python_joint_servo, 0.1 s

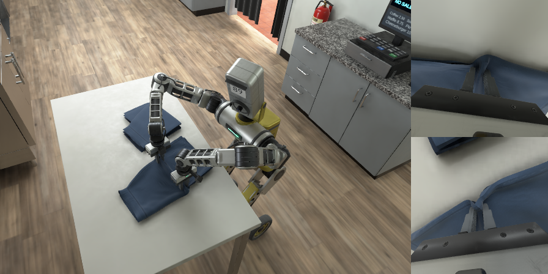R joints 116 45 -115 109 -74 77 -34, 417 -182 818, 0 4 -100, -100 -5 0, 16. L joints 129 8 -130 100 -49 56 -22, 407 17 818, 1 -4 -100, 100 5 0, 20. Torso joints 234. Base. Camera 814 678 1937, -43 -55 -72, -80 59 3
right.servo_j([2.022, 0.794, -2.007, 1.909, -1.286, 1.343, -0.602])
right.gripper.move(0.016)
left.servo_j([2.260, 0.137, -2.266, 1.737, -0.853, 0.978, -0.392])
left.gripper.move(0.020)
torso.move(0.234)
base.move(0.000, 0.000, 0.000)

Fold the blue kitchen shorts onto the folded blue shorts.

right.servo_j([2.019, 0.795, -2.009, 1.908, -1.289, 1.341, -0.603])
right.gripper.move(0.012)
left.servo_j([2.255, 0.136, -2.270, 1.738, -0.855, 0.975, -0.392])
left.gripper.move(0.019)
